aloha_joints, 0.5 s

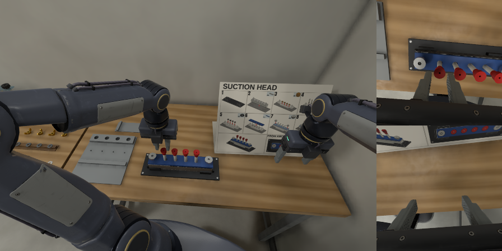R joints -24 20 -15 98 -16 67 -1, 441 -183 141, 0 0 -100, 30 -95 0, 79. L joints -5 1 1 118 -22 65 33, 341 238 134, 0 0 -100, 29 -96 0, 27. Torso joints 446. Base. Camera 46 28 632, 63 24 -74, 36 -93 0
[-0.094, 0.020, 0.016, 2.053, -0.389, 1.132, 0.579, 0.25, -0.423, 0.343, -0.260, 1.713, -0.281, 1.172, -0.010, 0.72, 0.446, 0.000, 0.000, 0.000]

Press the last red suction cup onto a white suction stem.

[-0.149, -0.170, 0.080, 1.988, -0.331, 1.411, 0.586, 0.93, -0.422, 0.345, -0.260, 1.711, -0.280, 1.172, -0.010, 0.72, 0.446, 0.000, 0.000, 0.000]
